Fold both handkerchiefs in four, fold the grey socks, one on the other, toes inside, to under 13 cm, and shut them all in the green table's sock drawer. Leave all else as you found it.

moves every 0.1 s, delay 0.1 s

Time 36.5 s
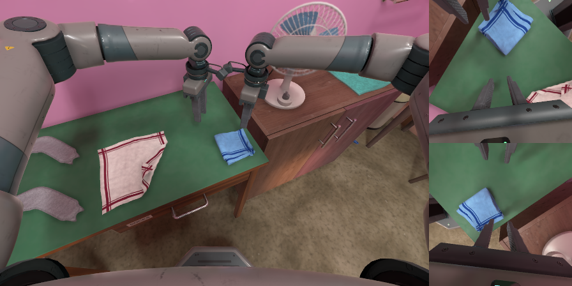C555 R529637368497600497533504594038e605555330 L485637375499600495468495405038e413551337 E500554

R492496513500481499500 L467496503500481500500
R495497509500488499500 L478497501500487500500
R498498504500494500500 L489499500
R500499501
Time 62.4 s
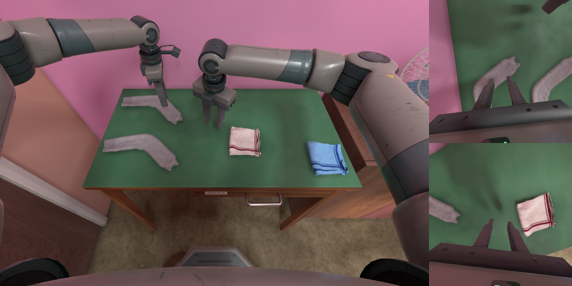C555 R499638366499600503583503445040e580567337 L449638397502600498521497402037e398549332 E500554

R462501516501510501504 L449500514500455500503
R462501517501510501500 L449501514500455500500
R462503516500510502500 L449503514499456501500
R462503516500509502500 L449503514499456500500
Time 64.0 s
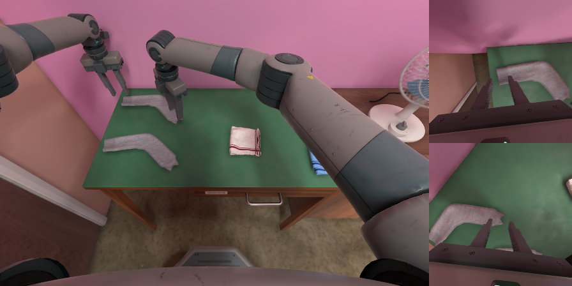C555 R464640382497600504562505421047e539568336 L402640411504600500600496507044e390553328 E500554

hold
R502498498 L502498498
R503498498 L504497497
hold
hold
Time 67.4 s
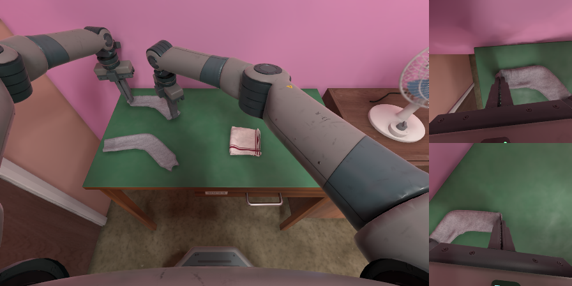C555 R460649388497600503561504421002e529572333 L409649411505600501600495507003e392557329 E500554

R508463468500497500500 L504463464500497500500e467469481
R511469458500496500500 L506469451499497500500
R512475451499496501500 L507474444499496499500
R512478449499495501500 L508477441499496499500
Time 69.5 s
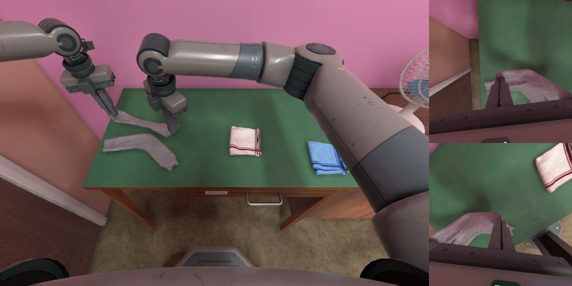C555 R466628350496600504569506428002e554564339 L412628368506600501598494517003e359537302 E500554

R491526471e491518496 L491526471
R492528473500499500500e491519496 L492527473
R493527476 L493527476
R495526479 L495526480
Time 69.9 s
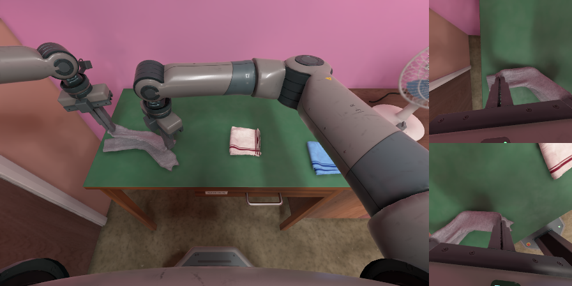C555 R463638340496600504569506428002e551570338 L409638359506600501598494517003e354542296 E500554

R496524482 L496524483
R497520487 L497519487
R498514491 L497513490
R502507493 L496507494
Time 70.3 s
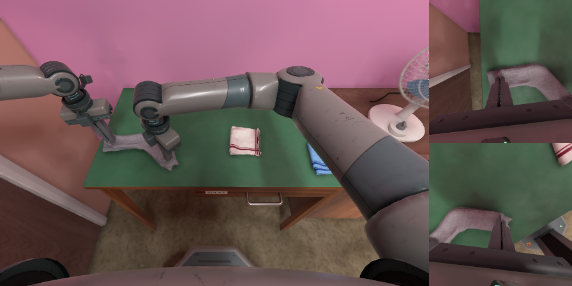C555 R461646335496600504570506428002e549576336 L407646353506600501598494517003e352546293 E500554

R505503493500500500512 L495503496500500500511
R507500493 L494500498
R507499493500500500510 L493498498500500500521
R508498492 L491497497
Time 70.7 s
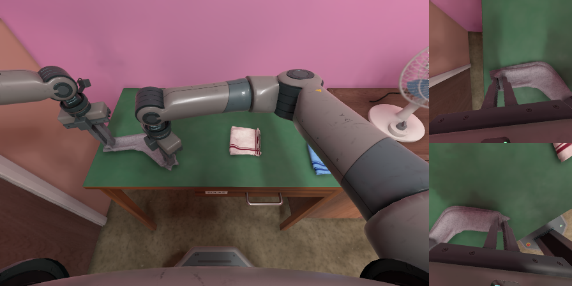C555 R462648332496600504569506428024e550578336 L405648352506600501598494517024e350547291 E500554

R508497491 L489496497
R509494490 L488494497
R510490491 L489490497
R511483492 L492483497
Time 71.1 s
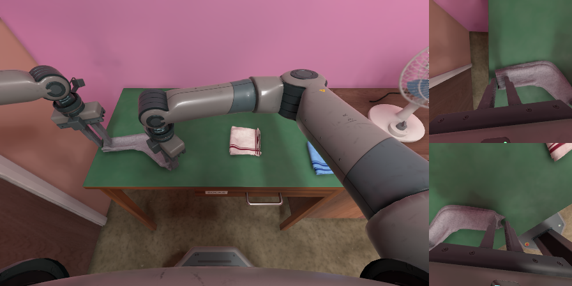C555 R465647330496600504569506428024e552578336 L401647351506600501598494517024e349547288 E500554

R514478493 L497478496500502501504e497490494
R527477494 L511477493501507501500
R542479495e538485504 L525481489501512502505
R555484497499500499500 L539487486501516502500
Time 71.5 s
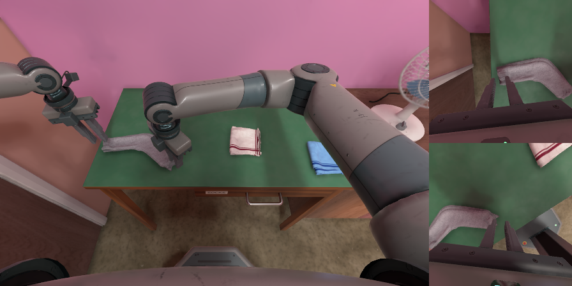C555 R472640328496600504569506428024e557575337 L401640350506600502599494512033e347545286 E500554

R561488498 L546491486501519503504
R563490498 L548495485501520502500
R563490498499500499503 L548497484501520502505e520493529
R562490497 L548498484501520502500
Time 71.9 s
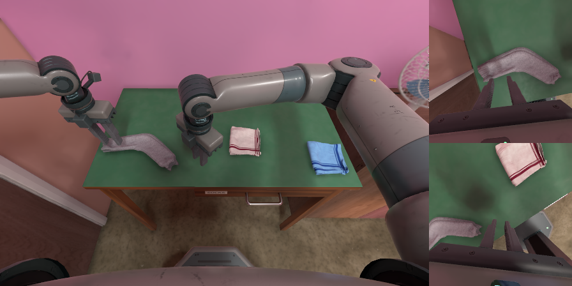C555 R492635327496600504570505428025e576571337 L416637345503600502599497489042e351542292 E500554

R562490497498500498500 L549498484500520502504
R563491498 L549499484500520502500
R563491498 L549499484500519502505
R563491498499500499500e561488474 L549499485501519502500e534496536
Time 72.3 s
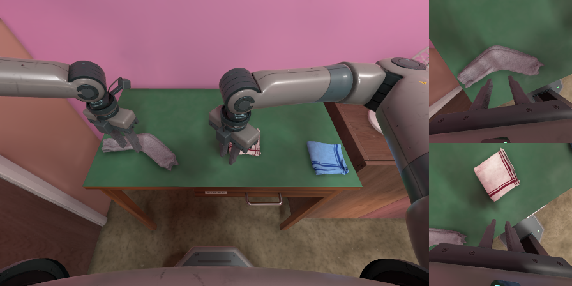C555 R514632326497600502570503428027e598569332 L433637340501600502594500465051e359540303 E500554

R563490498499500498500 L549499484500520502504e539495537
R563490498 L549500484500520502500e542496537
R562490498 L548500485500520502504e543498535
R557491498499500499500 L544500486500518502500e540499531
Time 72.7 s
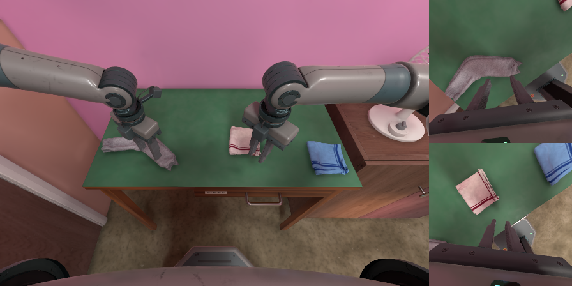C555 R536629326499600501570502428027e619564321 L450637334498600503583503444059e372539316 E500554

R549492498 L538501487500515501500e539500526
R536494498499500499500 L528500490500511501500e530500519
R523496499 L518500493500508500500
R512498499 L509500496
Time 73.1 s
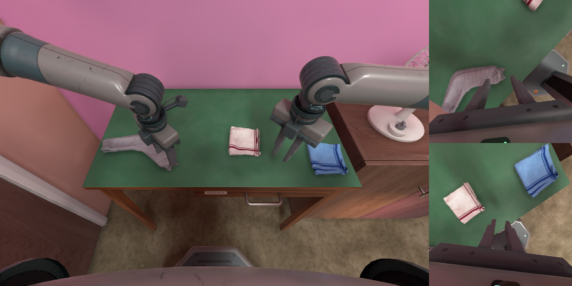C555 R552627325499600500570501428027e635561309 L462638330496600503571505430059e385538325 E500554

hold
hold
R499499499
hold
hold
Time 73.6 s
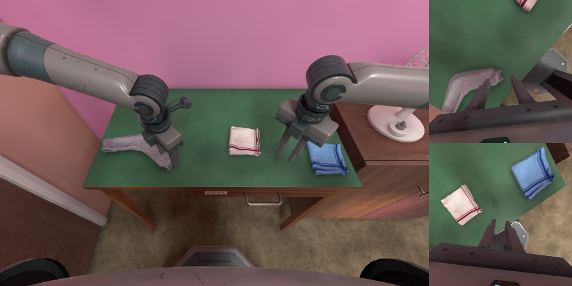C555 R555627325499600500570500428027e638560306 L464638330497600503569505428059e388538327 E500554

hold
R499499499 L499499500
R498499500 L498500500
hold
L499500500
hold
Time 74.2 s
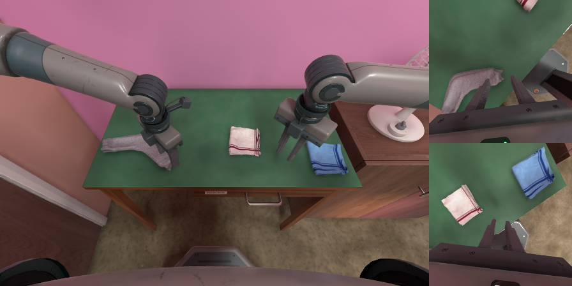C555 R554627325500600500570500428027e637560307 L464638330497600503569504428059e387538326 E500554

hold
hold
L499504499
L499510499
L498521500500499500500
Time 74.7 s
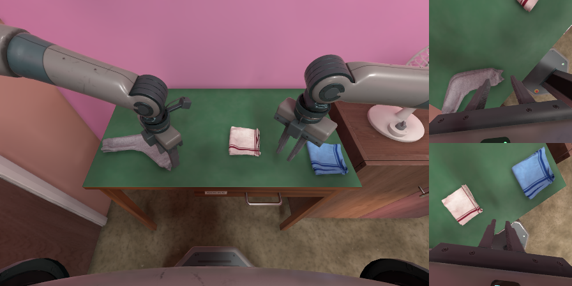C555 R554627325500600500570500428027e637560307 L464639330497600503569505428059e387539327 E500554

L497529500
L497530500500499500500
L498525499
L499518500
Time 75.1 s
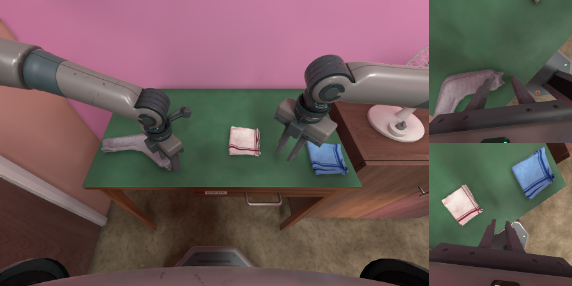C555 R554627325500600500570500428027e637560307 L463648330497600503570504429059e388545327 E500554

L499513500
L498508501
L496504502500499500491
L494504504
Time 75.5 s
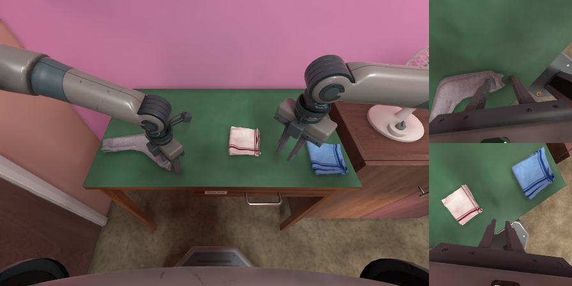C555 R554627326499600500570500428027e637560307 L463652331497600504570505429059e388549328 E500554

R499500500 L493504505500500500481
L493504504
L494505504499500500490e498500499
L493505504
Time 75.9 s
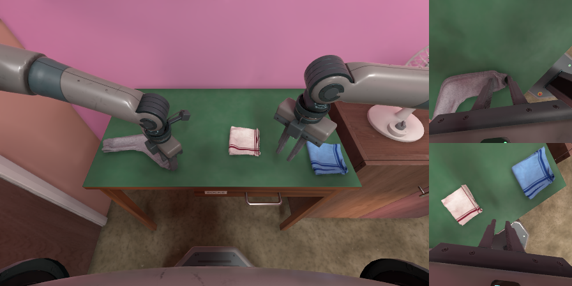C555 R554627326499600500570500428027e637561307 L461652333496600504570506429030e387549328 E500554

L493505504499500499490
L493505504
L493505503500500499490
L493505504
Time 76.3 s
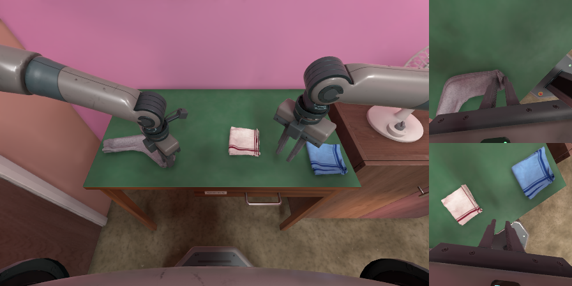C555 R554627326499600500570500428027e637561307 L459652335496600504570505429009e385548327 E500554

L494505503499500500495
L494504503
hold
L497503500
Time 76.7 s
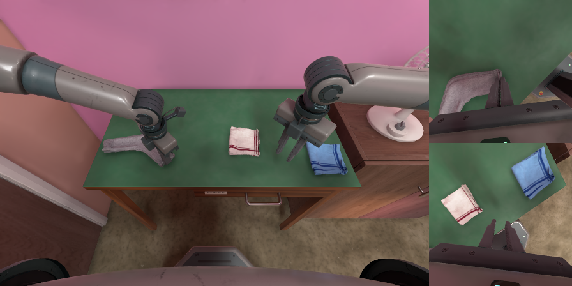C555 R554627326499600500570500428027e637561307 L458652336497600503570504429003e384548326 E500554

L498501500
L497498500500499500490
L496492501
L495482502500499499500
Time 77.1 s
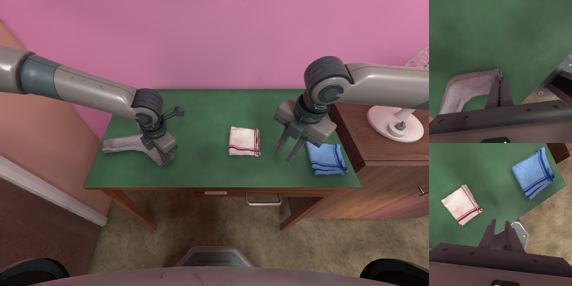C555 R554627326499600500570500428027e637561307 L457652336497600503571504429003e384548325 E500554

L493472504499498498500
L487466508498496496500
L481466512497494495500
L476471516496492493500
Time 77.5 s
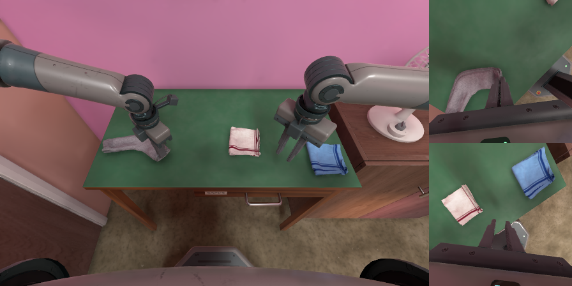C555 R554627325499600500570500428027e637561307 L454642338500600502573501432003e379543322 E500554

L474478518495492493500e473492476
L478487515496493494500e479496481
L485492511497495496500
L493496505
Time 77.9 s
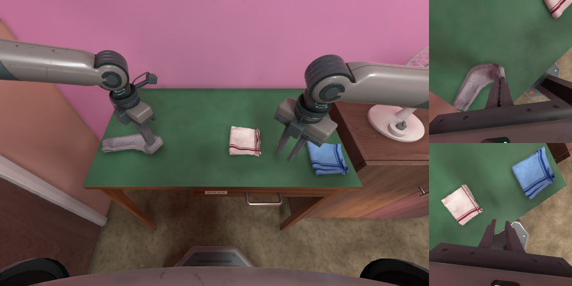C555 R554626325500600500570500428027e637560307 L446635344508600497578492438003e369539313 E500554

hold
hold
hold
L495501503499498498500
L489502507498496497500
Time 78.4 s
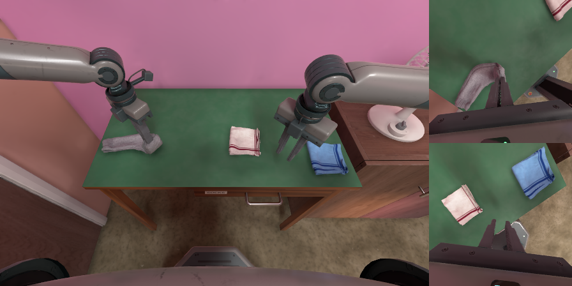C555 R554626325500600500570500428027e637560307 L445634345509600496579491440003e367539312 E500554

L479507514495493494500
L472512519494491492500
L472519520494491492500
L476523516496493494500
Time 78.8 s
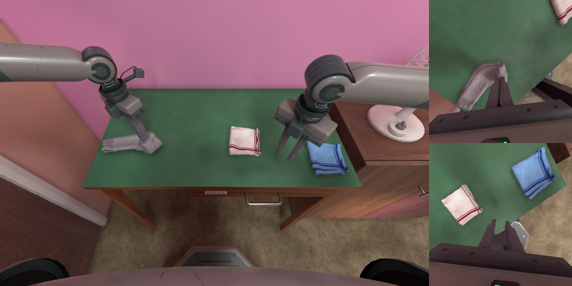C555 R554626325500600500570500428027e637560307 L439636350515599491582483446003e363542309 E500554

L485522510497495497500
L491518506
L494510504
L493504504500499500515
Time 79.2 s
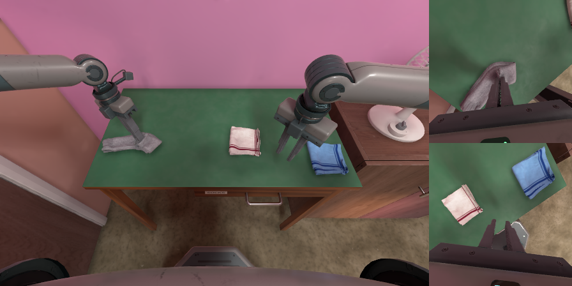C555 R554626325500600500570500428027e637560307 L433644355521597488585476452003e362548307 E500554

L492500504e501499501
L491499504500500500512
L491498504
L491497504
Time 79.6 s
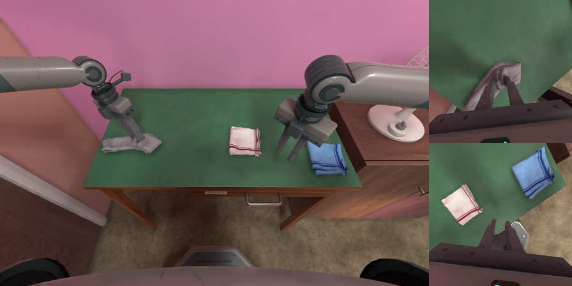C555 R554627325500600500570500428027e637560307 L430646357521597488585475453030e361549307 E500554

L490494504
L490490504
L491484504500499500500
L490479502500497501506
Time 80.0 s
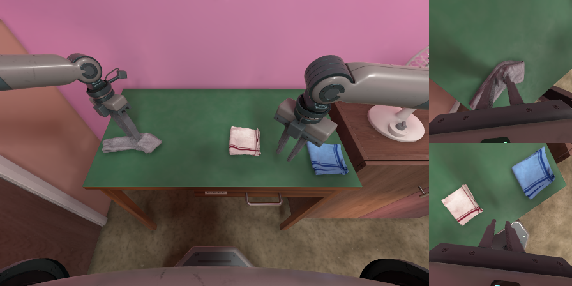C555 R554627325500600500570500428027e637560307 L426644358521597488585476453030e360548305 E500554

L481477497500488504500
L469479491500478508510
L460485486501469510500e482485475
L456493484501465511505
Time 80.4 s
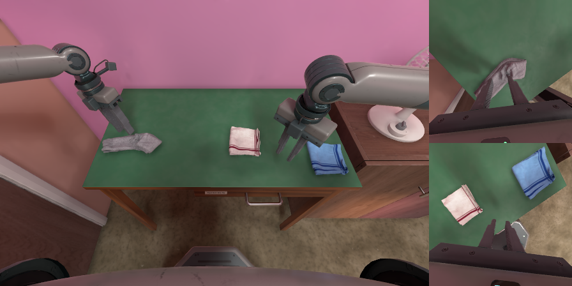C555 R554627325500600500570500428027e637560307 L420637358518598490591479464042e357545301 E500554

L458500484502465511500
L462504486502468509500
L472504490502476507500
L481503492502484504500
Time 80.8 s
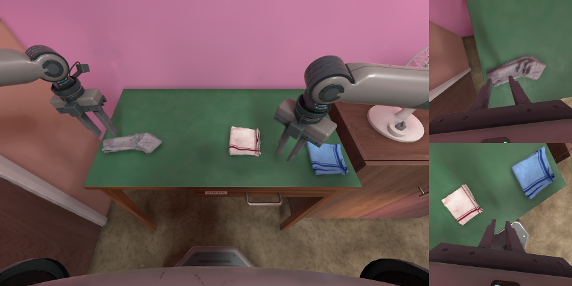C555 R554627325500600500570500428027e637561307 L405636353508600498600492504047e350542291 E500554

L491501495501492503500
hold
hold
hold
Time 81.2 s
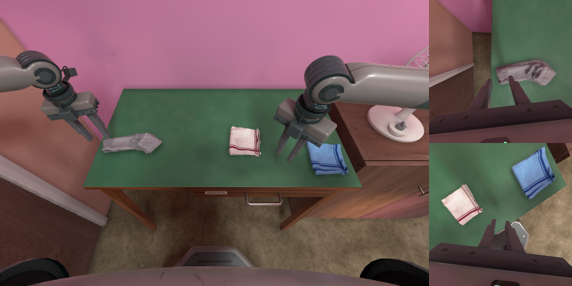C555 R554627326500600500570500428027e637561307 L400637351504600501598496519047e347543287 E500554

hold
hold
L502504499
L503511500500500500503
L504522500
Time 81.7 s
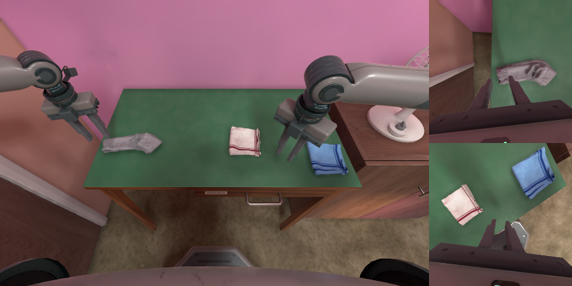C555 R554627325500600500570500428027e637561307 L400638351504600501598496519047e348543287 E500554

L505530500e507509513
L504531500
L503526499
L501519499
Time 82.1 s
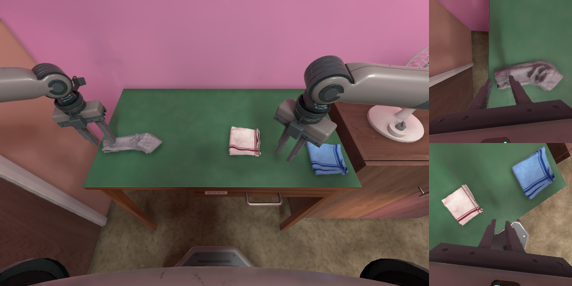C555 R554627325500600500570500428027e637561307 L401647352504600500598496519050e349546291 E500554

L501513499
L503507500
L505504500500500500490
L507504500500500500500
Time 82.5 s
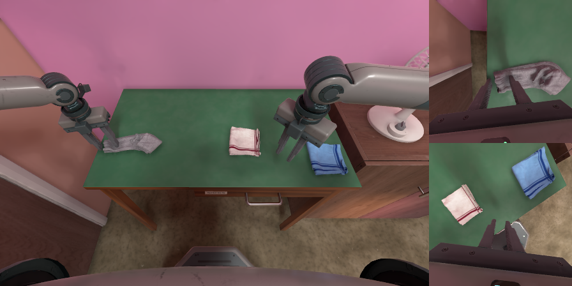C555 R554627326500600500570500428027e637561307 L402652352504600501598496519050e350548292 E500554

L507504500500500500485
L507504500
L507504499500500501490
L508504500
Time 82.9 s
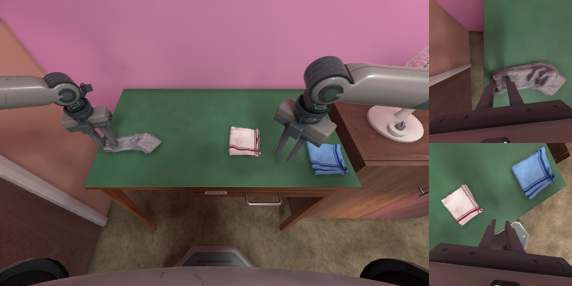C555 R554627326500600500570500428027e637561307 L404652353505600501598495519029e350548293 E500554

L507504499499500501490
L507505499
L507505499499500500495
L506504499500500500495
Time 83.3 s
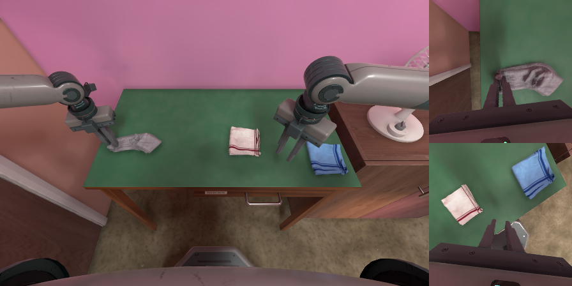C555 R554627326500600500570500428027e637561307 L406652353504600501598496519009e352548295 E500554

L503503499
L501502498
L501501498
L502496498
L503490498500501501500
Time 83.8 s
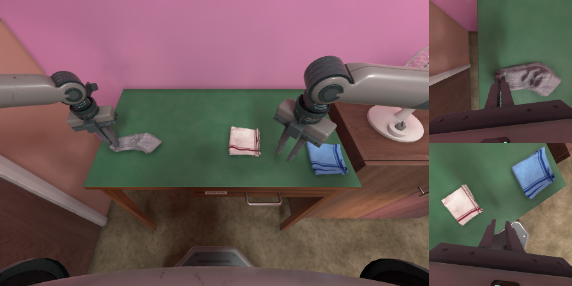C555 R554627326500600500570500428027e637561307 L407652353504600501598496519005e352548296 E500554

L506479498500503501500e503488503
L510468498500504502500
L517461498501507504500
L524460498501510506500
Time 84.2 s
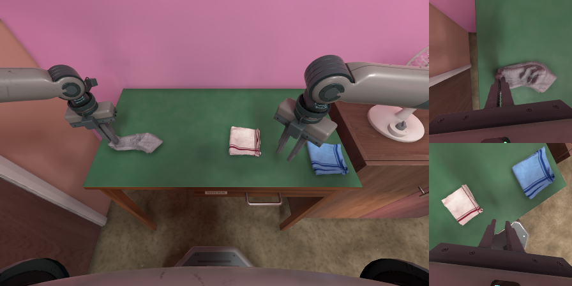C555 R554626325500600500570500428027e637560307 L409646353503600501599496516005e353544295 E500554

L532466497501513508500
L535474497501514509500e528479531
L531483497501513508500
L522490498500510506500
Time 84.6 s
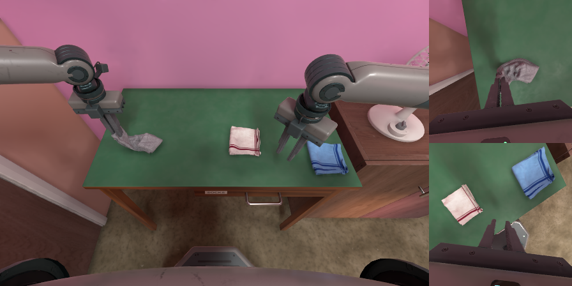C555 R554626325500600500570500428027e637560307 L419633352495600503600505502005e358537302 E500554

L512496498
L505498498500502501500
hold
hold
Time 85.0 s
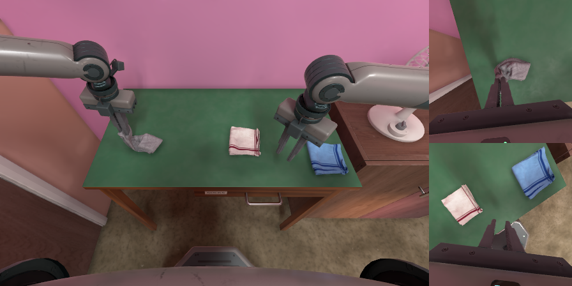C555 R554627325500600500570500428027e637560307 L425631352490599504599510494005e363534307 E500554

hold
L506500499500503502500
L514502499500506504500
L527506498500512507500
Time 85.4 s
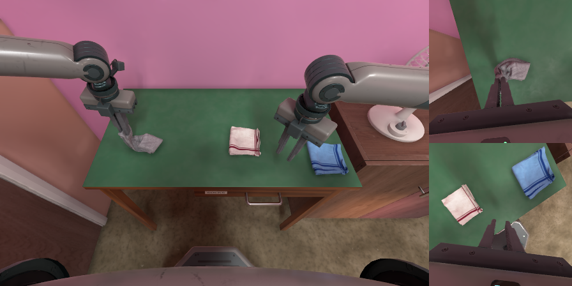C555 R554627325500600500570500428027e637560307 L425631352490599504599510493005e364534308 E500554

L537511497500515509500
L538517497500516510500
L532522497500513508500e544507534
L521522498499509505500
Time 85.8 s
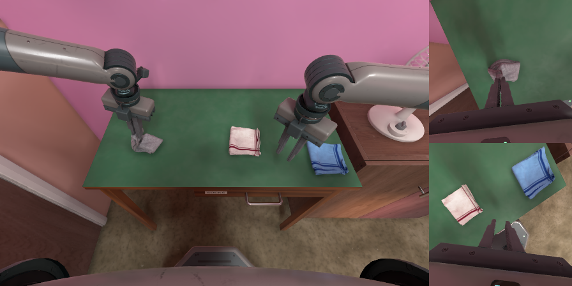C555 R554627325500600500570500428027e637560307 L436635351481598506595520478005e376534319 E500554

L512518498500505503500
L508510497
L508504496500501500513
L509500496
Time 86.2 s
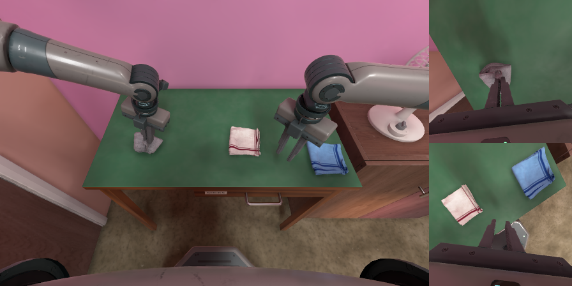C555 R554627325500600500570500428027e637560307 L442642351476597508592525470005e386537325 E500554

L511499496500500500516
L512498496
L512497495
L512494495
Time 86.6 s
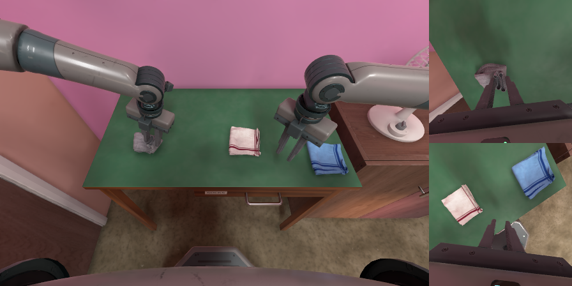C555 R554627325500600500570500428027e637560307 L446642349476597508592525470030e388538327 E500554

L512491495
L511485495500501499500
L510479496499500498500
L510473496498500494500
